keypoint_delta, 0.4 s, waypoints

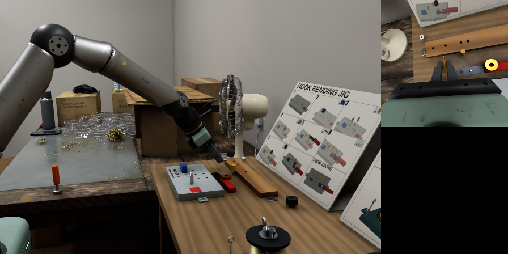R 82 329 1056, 57 79 21, 17 14 -98, 12. Base. Camera 374, 0 21 98, 100 1 0

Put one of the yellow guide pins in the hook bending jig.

R499491459476502522458512549 B500500500
